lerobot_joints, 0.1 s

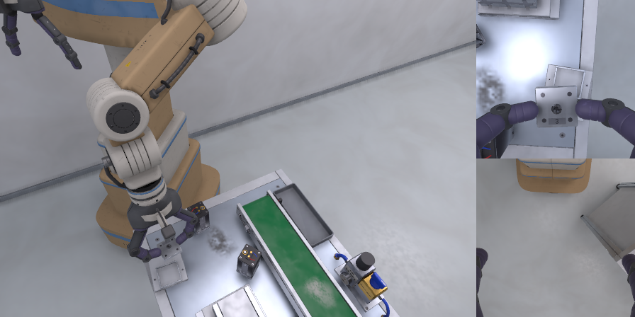R joints 124 -13 -94 92 -77 32 107, 284 24 1116, 0 0 -100, 0 100 0, 126, tips 0 -74 146, 0 74 147. L joints 94 27 -126 66 -60 2 -88, 512 384 900, 16 19 -97, 77 -64 0, 31, tips 0 25 130, 0 -23 131. Torso joints 570. Camera 720 560 1461, -64 -16 -75, -28 96 4
{"right_j1.pos": 124.2, "right_j2.pos": -13.0, "right_j3.pos": -93.7, "right_j4.pos": 91.5, "right_j5.pos": -76.9, "right_j6.pos": 32.2, "right_j7.pos": 107.3, "right_grip.pos": 100, "right_thumb_x.pos": 0.0, "right_thumb_y.pos": -74.4, "right_thumb_z.pos": 146.1, "right_index_x.pos": 0.0, "right_index_y.pos": 73.6, "right_index_z.pos": 146.7, "left_j1.pos": 94.4, "left_j2.pos": 27.5, "left_j3.pos": -125.8, "left_j4.pos": 65.7, "left_j5.pos": -59.9, "left_j6.pos": 1.9, "left_j7.pos": -88.4, "left_grip.pos": 25, "left_thumb_x.pos": 0.0, "left_thumb_y.pos": 25.2, "left_thumb_z.pos": 130.4, "left_index_x.pos": 0.0, "left_index_y.pos": -22.7, "left_index_z.pos": 130.9, "t1.pos": 570.2}

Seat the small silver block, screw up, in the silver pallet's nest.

{"right_j1.pos": 124.1, "right_j2.pos": -13.0, "right_j3.pos": -93.7, "right_j4.pos": 91.5, "right_j5.pos": -76.9, "right_j6.pos": 32.2, "right_j7.pos": 107.3, "right_grip.pos": 100, "right_thumb_x.pos": 0.0, "right_thumb_y.pos": -74.4, "right_thumb_z.pos": 146.1, "right_index_x.pos": 0.0, "right_index_y.pos": 73.6, "right_index_z.pos": 146.8, "left_j1.pos": 91.2, "left_j2.pos": 24.9, "left_j3.pos": -127.9, "left_j4.pos": 60.4, "left_j5.pos": -54.5, "left_j6.pos": 3.7, "left_j7.pos": -96.8, "left_grip.pos": 13, "left_thumb_x.pos": 0.0, "left_thumb_y.pos": 19.8, "left_thumb_z.pos": 127.8, "left_index_x.pos": 0.0, "left_index_y.pos": -13.7, "left_index_z.pos": 126.9, "t1.pos": 570.1}
